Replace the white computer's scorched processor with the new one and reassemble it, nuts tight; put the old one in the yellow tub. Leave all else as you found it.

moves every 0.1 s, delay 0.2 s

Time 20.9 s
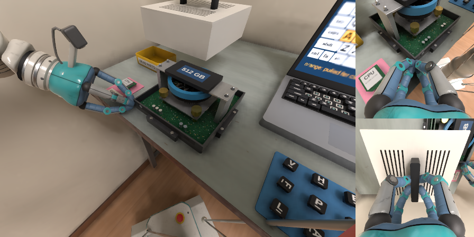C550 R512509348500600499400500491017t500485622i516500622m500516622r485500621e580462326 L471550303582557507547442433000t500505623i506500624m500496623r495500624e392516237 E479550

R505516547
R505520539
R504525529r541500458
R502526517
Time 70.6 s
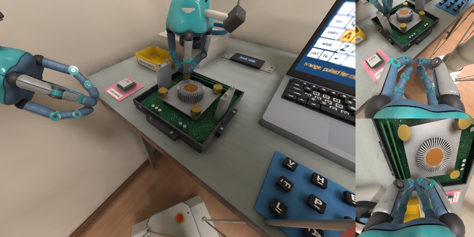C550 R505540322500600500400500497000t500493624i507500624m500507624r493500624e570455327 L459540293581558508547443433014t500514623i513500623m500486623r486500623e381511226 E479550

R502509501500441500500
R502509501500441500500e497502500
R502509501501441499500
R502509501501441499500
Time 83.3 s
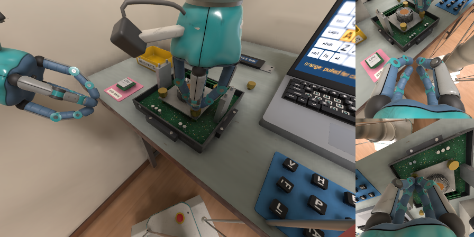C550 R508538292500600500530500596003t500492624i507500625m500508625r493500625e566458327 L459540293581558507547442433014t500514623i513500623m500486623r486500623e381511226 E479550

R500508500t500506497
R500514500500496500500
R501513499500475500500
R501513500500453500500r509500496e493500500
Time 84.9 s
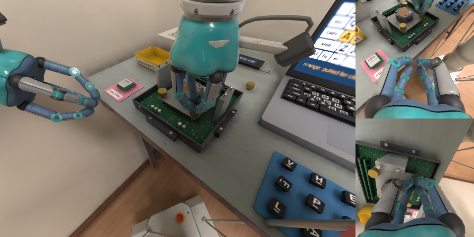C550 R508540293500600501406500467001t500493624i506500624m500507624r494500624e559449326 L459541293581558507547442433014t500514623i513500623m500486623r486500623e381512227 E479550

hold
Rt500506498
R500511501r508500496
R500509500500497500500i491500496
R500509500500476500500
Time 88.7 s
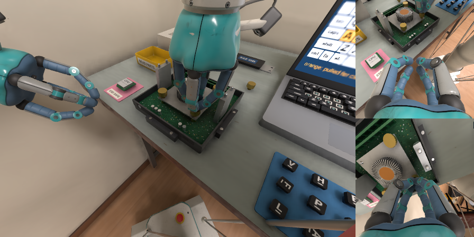C550 R508539293500600500450500413001t500493624i506500625m500507624r494500624e556441323 L459541293581558507547442433014t500514623i513500623m500486623r486500623e381511226 E479550

R501499500500559500500
R500499499500559500500t500505497
R500499499500560500500e504506502
R501499500500560500500m500493496
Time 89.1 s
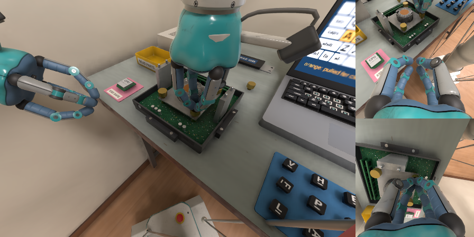C550 R508539293500600500401500484001t500492624i506500625m500507624r494500624e558444324 L459541293581558507547442433014t500514623i513500623m500486623r486500623e381511226 E479550

R500498500500559500500
R500499499500559500500e503507502
R501499499500559500500t500504497
R500499499500559501500
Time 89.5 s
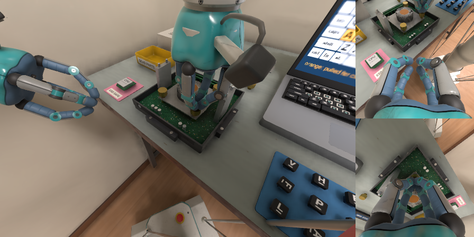C550 R508538293500600500426500567002t500492624i506500625m500508624r494500624e560447325 L459540293581558507547442433014t500514623i513500623m500486623r486500623e381511226 E479550

R500499499500560500500r507500496e504506502
R500500499500556500500i493500496
R500505499500535500500
R501509499500508500500m500493496
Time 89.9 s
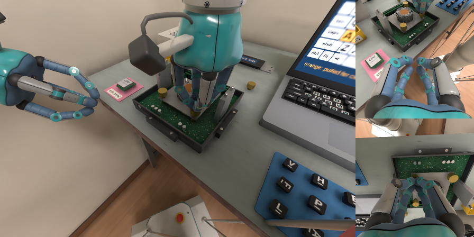C550 R508539293500600500506500600002t500492623i506500624m500508624r494500624e561450326 L459541293581558507547442433014t500514623i513500623m500486623r486500623e381512226 E479550

R501508500500477500500
R501508500500452500500e494498499
R501508500500442499500m500494497e492495499
R501508500500440499500e492496499
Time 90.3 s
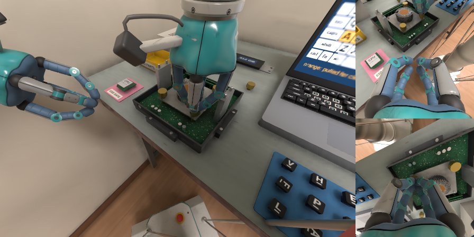C550 R508540293500600500522500597002t500492623i506500624m500508623r494500623e561452326 L459541293581558507547442433014t500514623i513500623m500486623r486500623e381512226 E479550

R501508500500439500500i494500497e493496499
R501508500500439500500t500504498
R501508501500439499500
R501508501500440499500t500505498i493500497m500493497
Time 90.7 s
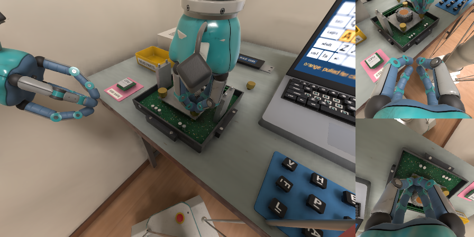C550 R508540293499600500440499580002t500492623i506500623m500508623r494500623e559447325 L459541293581558507547442433014t500514623i513500623m500486623r486500623e381512226 E479550

R501508501500440499500e490496498
R501508501500439500500r508500497e491495498
R501508501500439500500i492500497m500492497
R500508501500439500500
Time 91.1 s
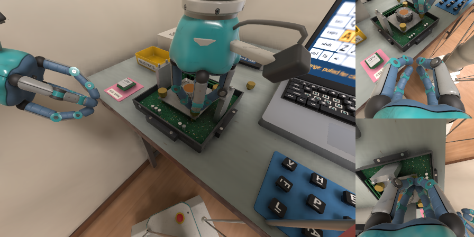C550 R508540292500600500400500503002t500492623i506500623m500508623r494500623e556444324 L459541293581558507547442433014t500514623i513500623m500486623r486500623e381512226 E479550

R500508501500439499500
R500508501500439500500t500506498e490498497
R500508501500439500500e490497497
R500508501500439500500e489499497
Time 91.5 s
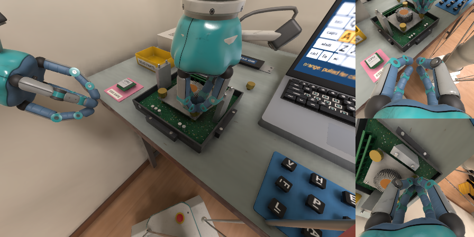C550 R508540292500600500436500423002t500492623i506500624m500507624r494500624e554440323 L459541293581558507547442433014t500514623i513500623m500486623r486500623e381512226 E479550

R500509501500440500500i491500496e490500498
R500509500500439500500e490500498
R500509500500439500500e490501498
R500509500500439500500e490501498
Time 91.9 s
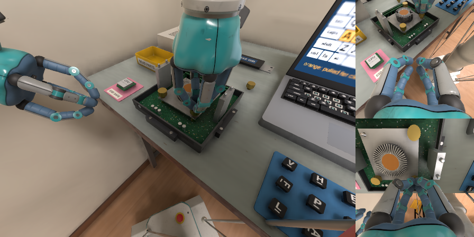C550 R508539293500600500519500402001t500492624i506500624m500507624r494500624e552436321 L459540293581558507547442433014t500514623i513500623m500486623r486500623e381512226 E479550

R500509500500439500500
R500509500499439500500
R500509500499439500500
R500509500499444500500
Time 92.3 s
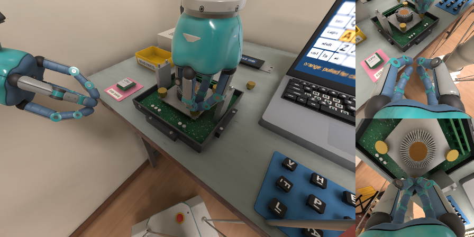C550 R508539293500600501589501454001t500492624i506500624m500507624r494500624e549433320 L459540293581558507547442433014t500514623i513500623m500486623r486500623e381512226 E479550

R500509500500464499500
hold
hold
R500509500499499500500
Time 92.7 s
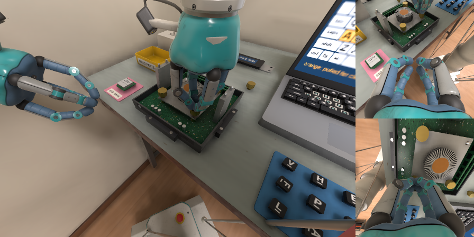C550 R508539293500600501597500526001t500493624i506500624m500507624r494500624e547431318 L459540293581558507547442433014t500514623i513500623m500486623r486500623e381512226 E479550

hold
hold
R500503500
R500497500500503500500e499496498
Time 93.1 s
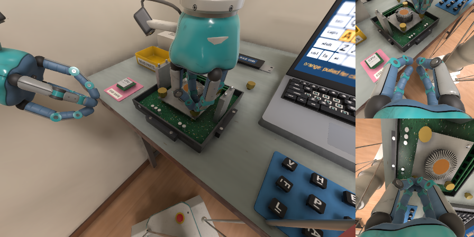C550 R508539293500600500596500528001t500493624i506500624m500507624r494500624e547431318 L459540293581558507547442433014t500514623i513500623m500486623r486500623e380512226 E479550

R500496499500524500500r508500496e500497499
R500497498500546500500m500491496e501501501
R501498499500557500500
R501499500500559500500
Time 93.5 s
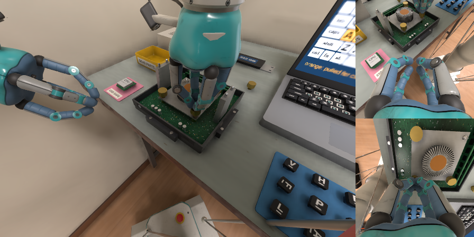C550 R508538292500600500600500503002t500492624i506500624m500508624r494500624e548430318 L459540293581558507547442433014t500514623i513500623m500486623r486500623e381511226 E479550

R500499500500559500500e502503502
R500499499500559500500
R500499499500560500500
R501499499500560500500e503504502
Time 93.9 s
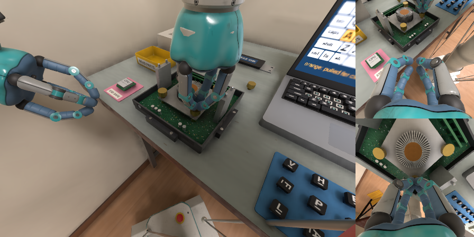C550 R508538293500600500566500425002t500492624i506500625m500508625r494500624e549432319 L459540293581558507547442433014t500514623i513500623m500486623r486500623e381511226 E479550

R501499500500559500500
R500499499500559500500
R500499499500560500500
R500499500500560500500t500505497i492500496m500492496e501503501
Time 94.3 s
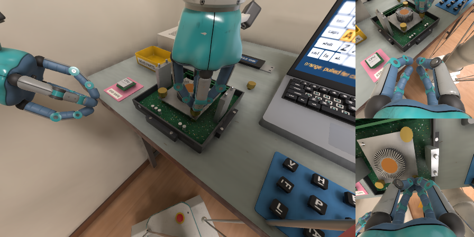C550 R508538293500600500482500402002t500492624i506500625m500508625r494500624e551434320 L459540293581558507547442433014t500514623i513500623m500486623r486500623e381511226 E479550

R500499499500559500500
R500499499500559500500
R501499499500559500500r508500496
R501499500500559500500e501504501
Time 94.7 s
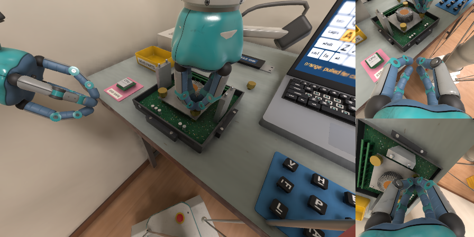C550 R508538293500600500412500453002t500492624i506500625m500508625r494500624e552435321 L459540293581558507547442433014t500514623i513500623m500486623r486500623e381511226 E479550

R500499499500560500500
R500498499500560500500
R501499499500559500500
R501499500500559500500m500493496e503505502
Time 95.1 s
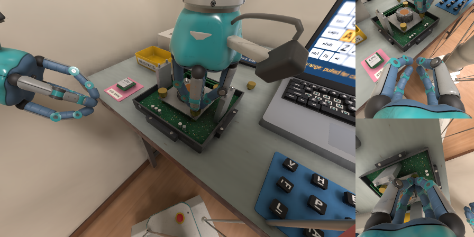C550 R508538293500600500408500539002t500492624i506500625m500508625r494500624e554438322 L459540293581558507547442433014t500514623i513500623m500486623r486500623e381511226 E479550

R500499500500560500500
R499499499500559500500e503505502
R500499499500559500500m500493496r507500496
R501499499500555500500t500505497i493500496
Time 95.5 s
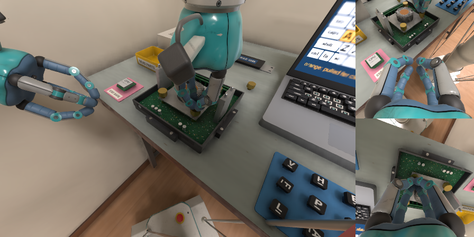C550 R508539293500600500473500596002t500492624i506500625m500508624r494500624e556440323 L459541293581558507547442433014t500514623i513500623m500486623r486500623e381511226 E479550

R501504499500535500500
R500510499500509500500t500504497e496507502
R500508499500477500500e493501500
R501508499500452500500e493499499
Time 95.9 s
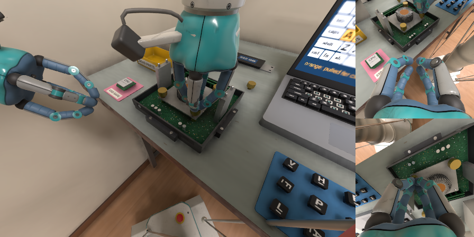C550 R508539293500600500536500593002t500492624i506500624m500508624r494500624e557443324 L459540293581558507547442433014t500514623i513500623m500486623r486500623e381511226 E479550

R501508500500442500500e494499499
R501508500499440500500m500494497e492499498
R501508500499439499500
R501508500500439499500
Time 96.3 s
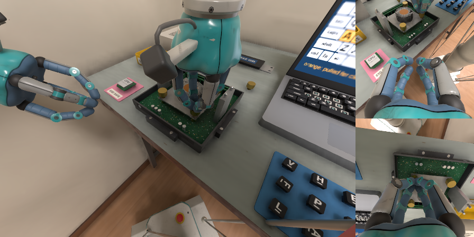C550 R508539293499600501469499595002t500492623i506500624m500508624r494500624e555441323 L459541293581558507547442433014t500514623i513500623m500486623r486500623e381512226 E479550

R501508500500439499500
R501508500500439500500i494500497e490498497
R501508500500440500500m500494497
R501508500500439499500r506500497
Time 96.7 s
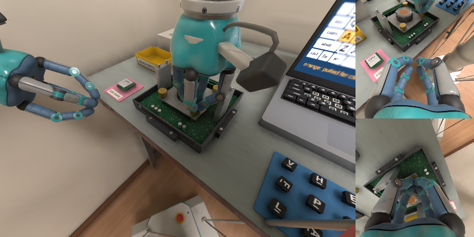C550 R507540293500600500406500535002t500492623i506500624m500508623r494500623e553438322 L459541293581558507547442433014t500514623i513500623m500486623r486500623e381512226 E479550

R501508501500439499500r507500497
R501508501500439499500i493500497m500493497e489499497
R501508501500439500500t500505498e490498497
R501508501500440500500i492500497e491500498
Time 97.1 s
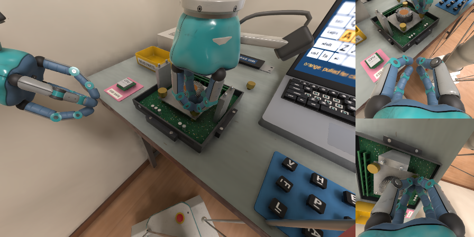C550 R507539293500600500414500449002t500492623i506500623m500508623r494500623e551435321 L459540293581558507547442433014t500514623i513500623m500486623r486500623e381512226 E479550

R501508501500440499500m500492497e490501498
R500508501500439499500r508500497e490501498
R500508501500439500500e491501498
R500508501500439500500t500506498e491501498
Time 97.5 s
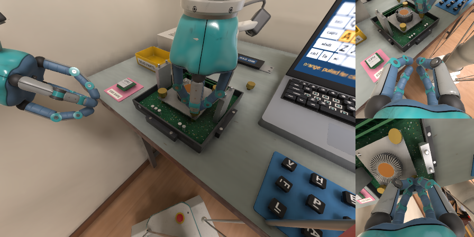C550 R508539292500600500486500401002t500492623i506500624m500508624r494500623e548432319 L459541293581558507547442433014t500514623i513500623m500486623r486500623e381512226 E479550

R500508501500439500500i491500497m500491497e491502498
R500508501500440500500e491503498
R500509501500439500500i491500496e490502498
R499509501500439500500e489502497
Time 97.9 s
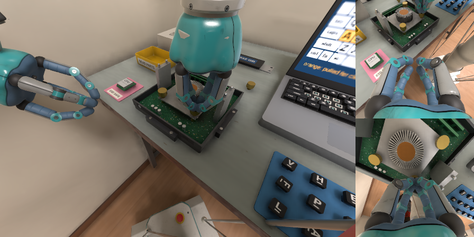C550 R508539293500600500569500427001t500492624i506500624m500507624r494500624e545429317 L459541293581558507547442433014t500514623i513500623m500486623r486500623e381512226 E479550

R499509501500440500500e490503498
R499509501499443500500e491504499
R499509501499464500500
R499509500500486500500
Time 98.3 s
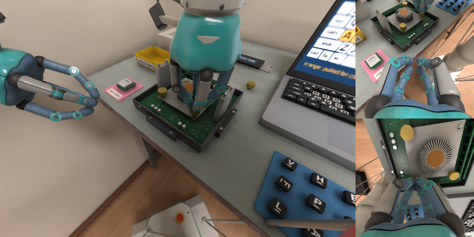C550 R508539293500600501600500507001t500492624i506500624m500507624r494500624e543427315 L459540293581558507547442433014t500514623i513500623m500486623r486500623e381512226 E479550

hold
hold
R499503500
R499497500499503501500
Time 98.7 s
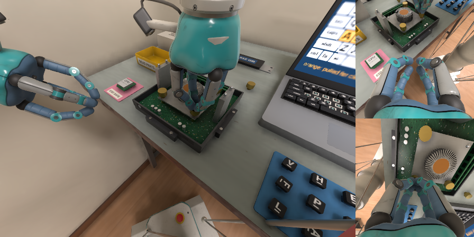C550 R508539293500600501596499528001t500492624i506500624m500507624r494500624e542426314 L459541293581558507547442433014t500514623i513500623m500486623r486500623e381512226 E479550

R500496500499524501500
R501497500500546500500m500491495e501500500
R501498499500555500500
R500499499500557500500
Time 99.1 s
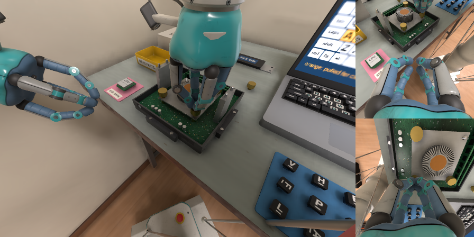C550 R508538292500600500600500503002t500492624i506500625m500508625r494500625e543426314 L459541293581558507547442433014t500514623i513500623m500486623r486500623e381511226 E479550

R500499500500558500500e500502501
R500499500500558500500
R500499499500558500500
R500499499500558500500e501502501
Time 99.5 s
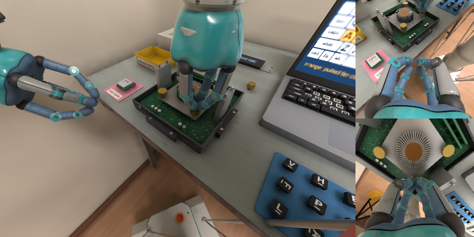C550 R508538293500600500568500426002t500492624i506500625m500508625r494500625e544426314 L459541293581558507547442433014t500514623i513500623m500486623r486500623e381511226 E479550

R501499499500558500500
R501499499500558500500
R500499499500557500500i492500496m500492496e500501501
R500499499500557500500
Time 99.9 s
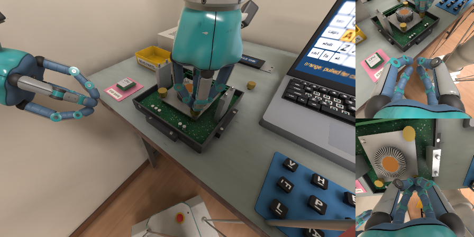C550 R508538292500600500487500401002t500492624i506500625m500508625r494500625e545427315 L459541293581558507547442433014t500514623i513500623m500486623r486500623e381512226 E479550

R500499499500558499500t500505497
R501499500500558500500e502503501
R500499500500558500500
R500498499500558500500
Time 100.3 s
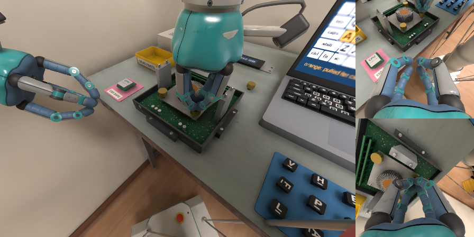C550 R508538292500600500416500446002t500492624i506500625m500508625r494500625e546428316 L459541293581558507547442433014t500514623i513500623m500486623r486500623e381511226 E479550

R500498499500558500500r507500495e502502502
R501499499500558500500m500493495
R501500499500558500500r507500496e500502501
R500499500500558500500
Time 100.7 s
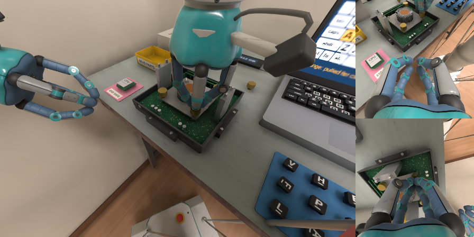C550 R508538292500600500405500530002t500492624i506500625m500508625r494500624e547429317 L459540293581558507547442433014t500514623i513500623m500486623r486500623e381511226 E479550

R500499500500558500500i493500495m500493496
R501499499500558500500e503503502
R501499499500557500500
R500499499500554500500i493500496
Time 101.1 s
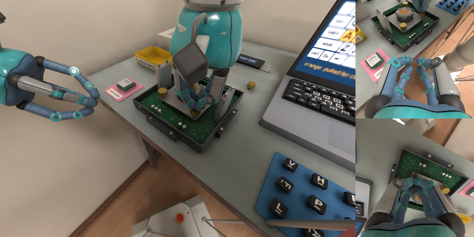C550 R508538293500600500462500592002t500492624i506500624m500508624r494500624e548430318 L459541293581558507547442433014t500514623i513500623m500486623r486500623e381511226 E479550

R500504499500534500500t500504497
R500508500500508500500
R500506500500478500500e491502498
R500506500500454500500t500505498e490499497
